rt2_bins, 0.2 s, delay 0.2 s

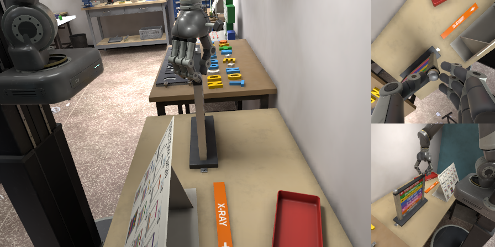R 476 106 343, 0 0 -100, -60 -80 0, 31, tips 0 -29 175, 30 26 178, 0 25 178, -30 26 178. Base. Camera 610 -715 623, -19 86 -48, 98 17 -9

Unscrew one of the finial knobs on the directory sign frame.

0 128 128 128 128 128 117 210 128 128 128 128 130 128 128 129 128 128 130 128 128 128 128
